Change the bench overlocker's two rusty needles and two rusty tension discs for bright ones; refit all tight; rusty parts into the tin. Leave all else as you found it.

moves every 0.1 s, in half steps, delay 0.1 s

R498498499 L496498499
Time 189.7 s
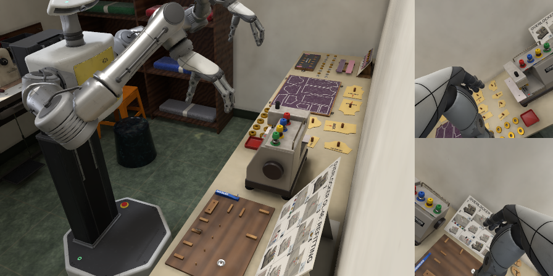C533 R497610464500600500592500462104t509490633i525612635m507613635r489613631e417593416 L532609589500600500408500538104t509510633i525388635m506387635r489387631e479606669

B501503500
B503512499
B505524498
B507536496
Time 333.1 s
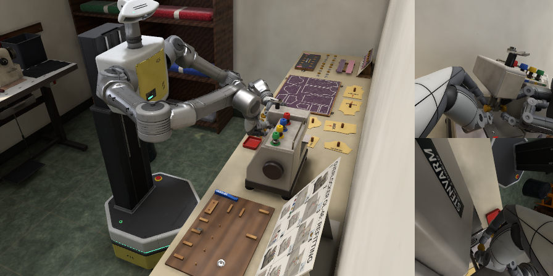C533 R554684538581548535441572537007t516534633i518565635m507549567r489547560e454627471 L560684551475548416413528541010t516467634i517431635m507452570r489455564e523695684

Li500501500m500501507r500501506
Lm499499504r500501505
Lm499499504r500502504
Lr500501502
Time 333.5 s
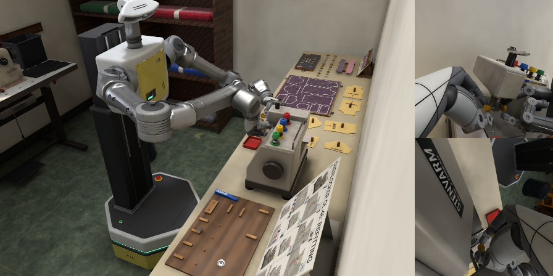C533 R554684538581548535441572537007t516534633i518565635m507549567r489547560e454627471 L560684551475548416413528541009t516467634i517432635m507453577r489456570e523695684

Lm500500502
R489492497 L501492510m500500502
R470482489 L507484525
R457476487498500494500i500501500m500499505r500498504 L510476537
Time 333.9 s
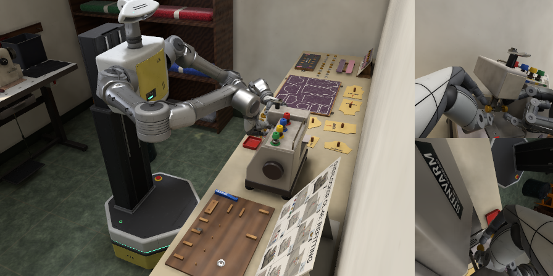C533 R551683537581548535441572537007t516534633i518565635m507549567r489547560e451626469 L562683554476549416413528541008t516467634i517432635m507453580r489457571e523693686

R450478493494500485500t500500501i499502500m500499504r500499506 L509472541501500502500
R450482499488500478500t500499501i499502500m500499508r500499506 L517468547502500508500
R452488507486498471500m500500504r500499506 L528462557506500515500e528410559
R454490513485498467500r500498505 L534454565510502520500e532380566
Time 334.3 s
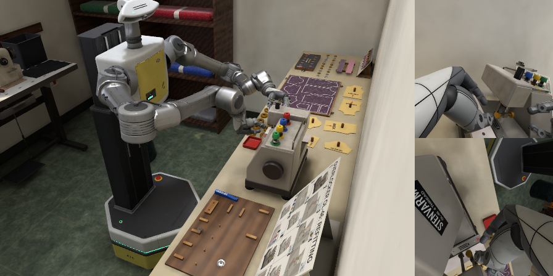C533 R541679536587537532453583531008t516533634i517567635m507547575r489545567e441624464 L566676564473549417412522542008t516467634i517432635m507453580r489457571e527681697

R452492515484500465500m500500502 L538450571513502524500e528366563
R455490516486502464500m500500502r500499502 L537452567513500524500e519372553
R457488516492502465500i499500500m500500502r500500501 L532456558510500520500e509388541
R464484514502508468500m500500502 L521470540508500514500
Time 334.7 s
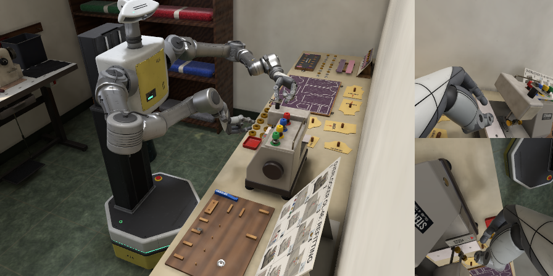C533 R532676540594517528476594523008t516533634i517568635m507548576r489543571e432634460 L573667578464549421410503543008t516467634i517432635m507453580r489457571e530655709

R475482515516514475500m500500502 L509486518
R489482513526516482500m500500502
R501484510532516489500m500500502
R505484509534514495500
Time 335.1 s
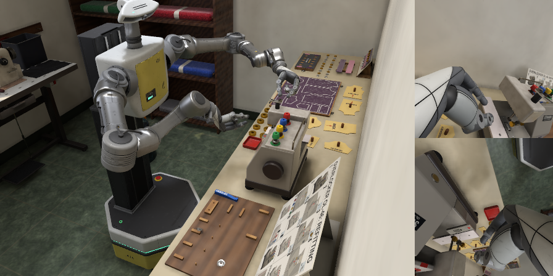C533 R529671542598501518492591540008t516533634i516568635m507547579r489543571e427647459 L575665580463550422410500543008t516467634i517432635m507453580r489457571e530651710

R506484509535514499500m500500502
R507482511535514499500
R506482509534516497500
R506482509534516497500
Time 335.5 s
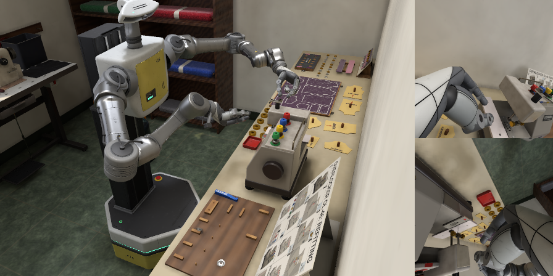C533 R531668544600497507498578563008t516533634i516568635m507547580r489543571e427658461 L575665580463550422410500543008t516467634i517432635m507453580r489457571e530651710

R506484509534514497500
R507484511534514497500
R507482511534516497500
R506480509534516497500
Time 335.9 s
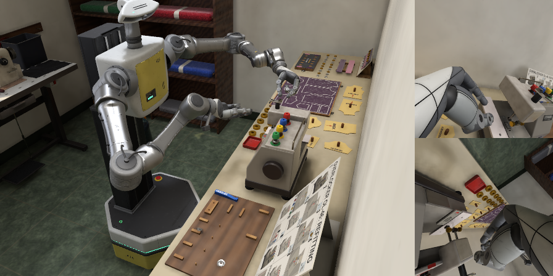C533 R533664545600495494507559580008t516533634i516568635m507547581r489543571e428671466 L575665580463550422410500543008t516467634i517432635m507453580r489457571e530651710

R506482509534514497500
R505482509535514499500
R505480511535514499500
R507480511534516497500e519572553
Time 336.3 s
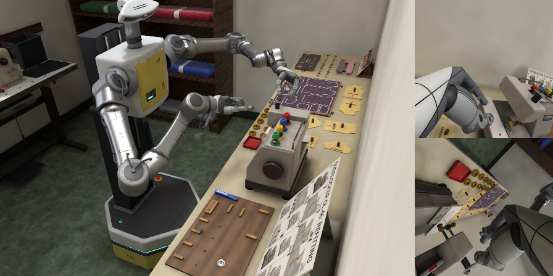C533 R535660547598498483517536592008t516533634i516568635m507547581r489543571e431685473 L575665580463550422410500543008t516467634i517432635m507453580r489457571e530651710

R507482511534516497500e518572559
R506482509532516497500e521564561
R506480509532516497500e523558562
R513478509532514497500e526552563
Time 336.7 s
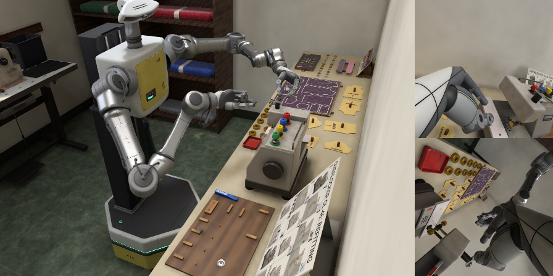C533 R537657548596503471528512595008t516533634i516568635m507547581r489543571e436699486 L575665580463550422410500543008t516467634i517432635m507453580r489457571e530651710

R523476508532512497500
R536478505524510498500
R548480501512506499500
R539486500
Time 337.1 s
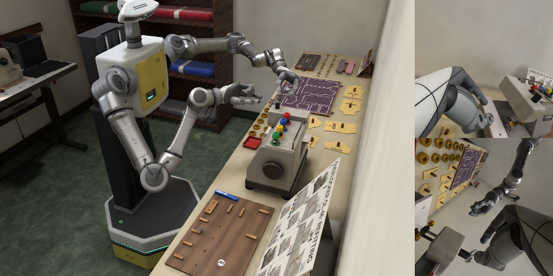C533 R545653549593507465535495593008t516533634i516568635m507547581r489543571e444703497 L575665581463550422410500543008t516467634i517432635m507453580r489457571e530651710

R516492500
R501496498 L496496499
hold
hold
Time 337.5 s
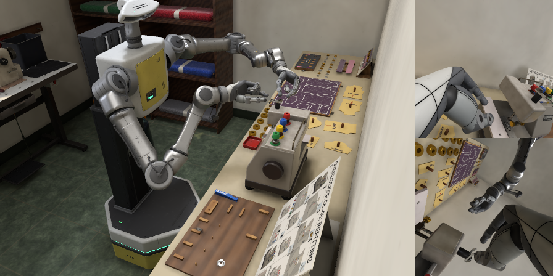C533 R548652549593507465535494593008t516533634i516568635m507547581r489543571e446702497 L575665581463550422410500543008t516467634i517432635m507453580r489457571e530651710

hold
R517500487t500499500i500502500
R537502477
R541500476
R534500480t500499500
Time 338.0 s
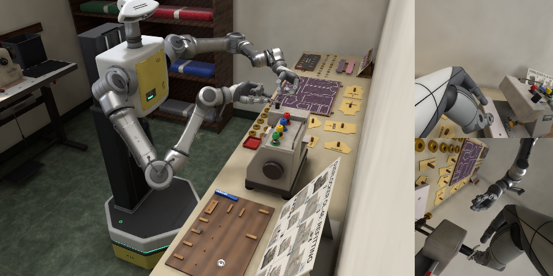C533 R553652546593507465535495593010t516532634i517569635m507547581r489543571e447700495 L575665581463550422410500543008t516467634i517432635m507453580r489457571e530651710

R528500482
R525498485
R514498492
hold
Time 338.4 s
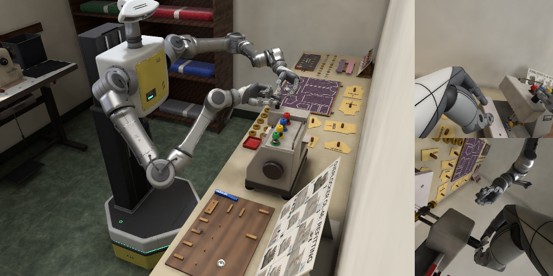C533 R560652543593507465535495593011t515532634i517569635m507547581r489543571e449698494 L575665581463550422410500543008t516467634i517432635m507453580r489457571e530651710

hold
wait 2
Rt500502500i500499500
Rt501505500i500496500
Rt501505500
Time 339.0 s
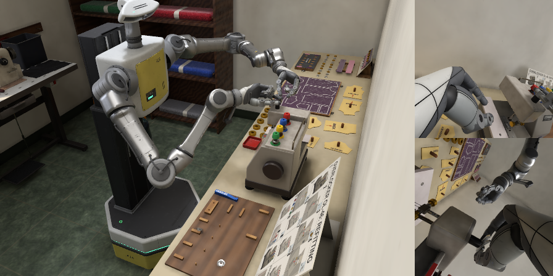C533 R560653543593507465535495593009t516533634i517568635m507547581r489543571e449698495 L575665581463550422410500543008t516467634i517432635m507453580r489457571e530651710

Rt501505500i500495500
Rt501505500i501495500
Rt500501500i500499500
Rt500506498i501494498m500500499r500500499
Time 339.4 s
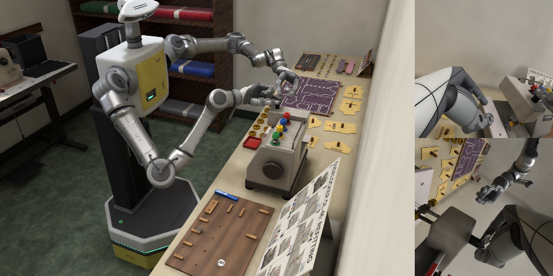C533 R560653543593507465535495593004t516537635i517565636m507547581r489543571e449698495 L575665581463550422410500543008t516467634i517432635m507453580r489457571e530651710

Rt501513495i502488495m500500496r500500497
Rt502517494i503483494
Rt502517494r500500497
Rt501517494m500500497r500500497
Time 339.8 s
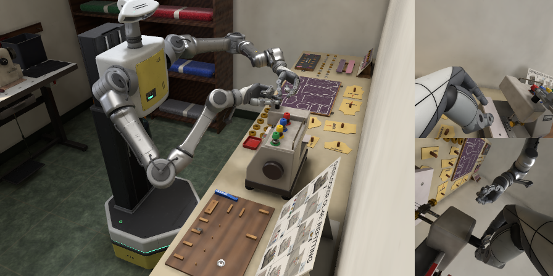C533 R560653543593507465535495593002t516538634i517564635m507548577r489543568e449698495 L575665581463550422410500543008t516467634i517432635m507453580r489457571e530651710

Rt501516494m500500497r500500497
Rt501516494m500500497r500500497
Rt501516495m500500497r500501497
Rt501516495m500500497r500501497
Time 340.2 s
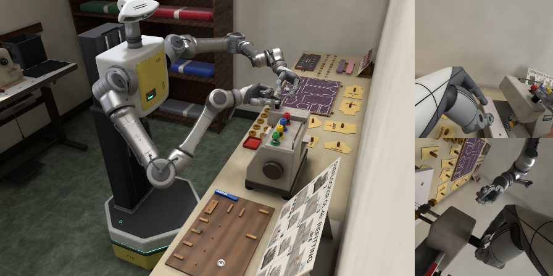C533 R560653543593507465535495593002t517538634i517564635m507548574r489544564e449698495 L575665581463550422410500543008t516467634i517432635m507453580r489457571e530651710

Rt501516495m500500497r500501497
Rt501516494m500500497
Rt501516494m500500497r500501498
Rt501516494m500500497
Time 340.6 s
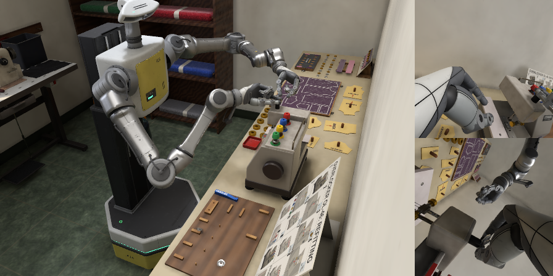C533 R560653543593507465535495593002t517538634i517564635m507548570r489545561e449698495 L575665581463550422410500543008t516467634i517432635m507453580r489457571e530651710

Rt501516495m500501498r500502499
Rr500498501
hold
hold
Rr500498501
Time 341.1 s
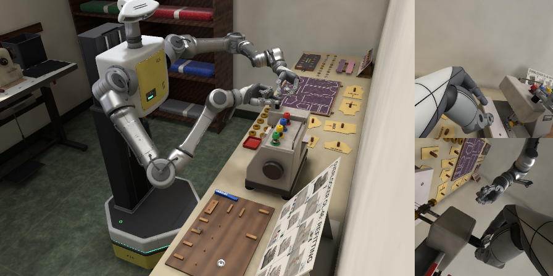C533 R560653543593507465535495593002t517538634i517564635m507549568r489543562e449698495 L575665581463550422410500543008t516467634i517432635m507453580r489457571e530651710

Rr500498501
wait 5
R485494504
R468490513
R448492522
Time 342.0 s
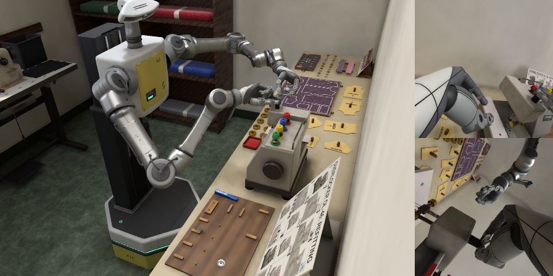C533 R558652543593507465535495593002t517538634i517564635m507549568r489542563e448698495 L575665581463550422410500543008t516467634i517432635m507453580r489457571e530651710

R435502528
R444530524e466542520
R463560516501500502500e454552527
R479580508501500504500
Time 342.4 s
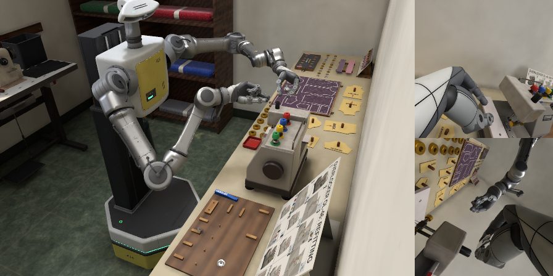C533 R547656549593507465535495593002t517538634i517564635m507549568r489542563e441706498 L575665581463550422410500543008t516467634i517432635m507453580r489457571e530651710

R490586501
R494588500501500504500
R496586501503500503500
R498580499503500503500
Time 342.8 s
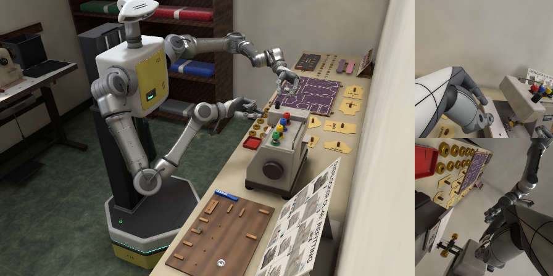C533 R545675550593510465535495593002t517538634i517564635m507549568r489542563e429716503 L575665581463550422410500543008t516467634i517432635m507453580r489457571e530651710

R501572498
R511556495
R518540491
R512522492
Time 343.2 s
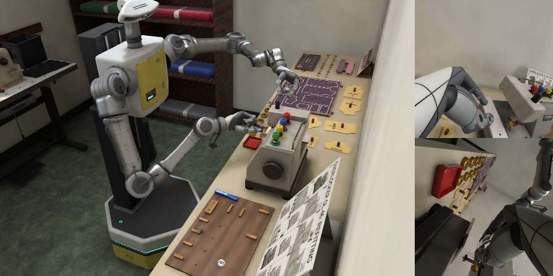C533 R547690549593512465535494593002t517538634i517564635m507549568r489542563e423720507 L575665581463550422410500543008t516467634i517432635m507453580r489457571e530651710

hold
hold
hold
R518502491
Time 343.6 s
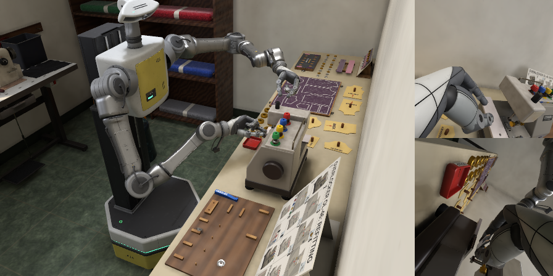C533 R548692548593512466535494593002t517538634i517564635m507549568r489542563e423720507 L575665581463550422410500543008t516467634i517432635m507453580r489457571e530651710

R536508482
R540508479
R532502481
R527500484
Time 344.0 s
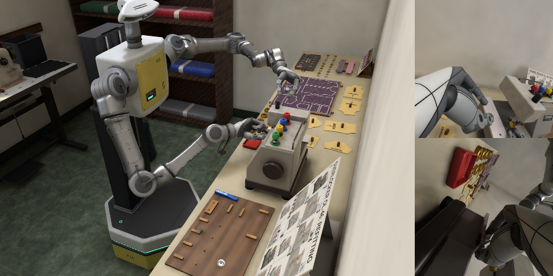C533 R556693544593512466535494593002t517538634i517564635m507549568r489542563e428717506 L575665581463550422410500543008t516467634i517432635m507453580r489457571e530651710

R524498487
R518498489
R514498492
hold
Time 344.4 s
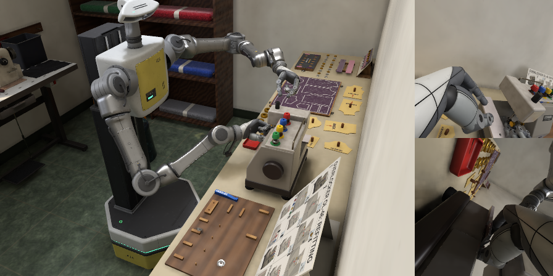C533 R561693542593512466535494593002t517538634i517564635m507549568r489542563e431715505 L575665581463550422410500543008t516467634i517432635m507453580r489457571e530651710

R499498498
R498496499
R498492499
hold
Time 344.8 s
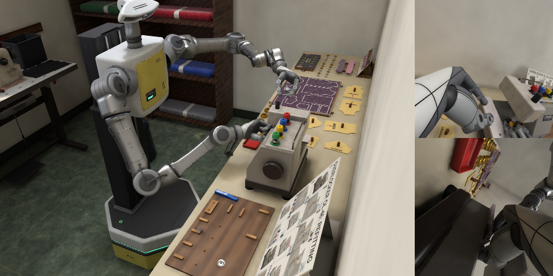C533 R562693542593512466535494593002t517538634i517564635m507549568r489542563e432715504 L575665581463550422410500543008t516467634i517432635m507453580r489457571e530651710

hold
hold
Rt501511497i501489497m499498511r500502507
Rt502523491i503478491m499498508r500502505
Rt504533485i506468484m500499503r500503501
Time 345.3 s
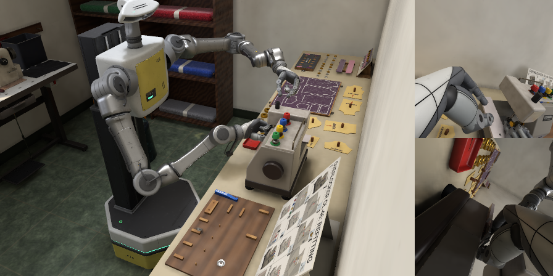C533 R562693542593512466535494593002t516538634i517564636m507547573r489542566e432715504 L575665581463550422410500543008t516467634i517432635m507453580r489457571e530651710

R498496501t504533485m500500497r500500497
R498490499t504533485r500500497
R499484498t504533485m500500497r500501497
R499484498t504533485m500500497r500501497
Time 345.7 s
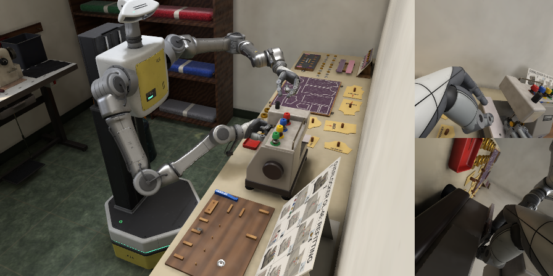C533 R562692542593512466535494593000t517539634i517563635m507547573r489544565e432715504 L575665581463550422410500543008t516467634i517432635m507453580r489457571e530651710

Rt504533485m500500497
R498496499t504533485m500501497r500501498
R498502501t504533485
R498502501t504533485
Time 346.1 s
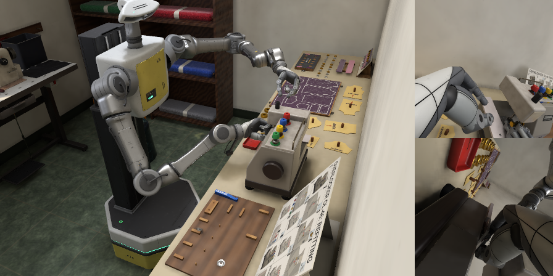C533 R562692542593512466535494593000t517539634i517563635m507548569r489545562e432715504 L575665581463550422410500543008t516467634i517432635m507453580r489457571e530651710

Rt504533485m500501499r500501499
Rt504533485
Rt504533485
R498500499t504533484
Rt503533485
R498498499t503533485
Rt503533485
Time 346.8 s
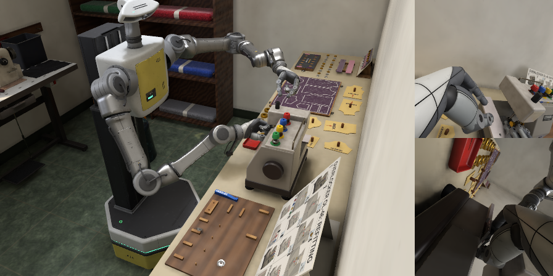C533 R562692542593512466535494593001t517539634i518563635m507549568r489546560e432715504 L575665581463550422410500543008t516467634i517432635m507453580r489457571e530651710

Rt503533485i506468484
Rt503533485
Rt503533485
Rt504533485
Rt504533485
Rt504533485
R499498498t504533485
Rt504533485
Rt504533485
Rt504533485
Rt504533485
Rt501517494i502483494
Rt500499500i500499500
Ri500501500
hold
Rt500500499i500500499
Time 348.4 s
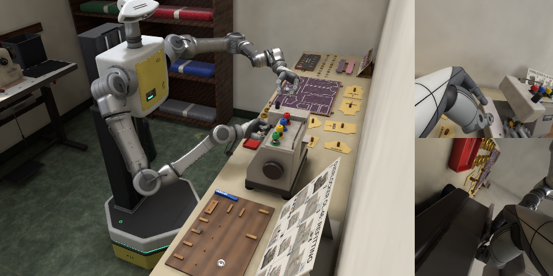C533 R562692542593512466535494593005t516537634i517566635m507549568r489546560e432715504 L575665581463550422410500543008t516467634i517432635m507453580r489457571e530651710

R498498499t500499500i500501500
Rt499495500i500504500m500500501r500500501
Rt499494500i499505500m500501504r500498505
Rt499496500m500500505r500497507
Ri499501500m500498508r500497507
Ri500499500m500499505r500499506
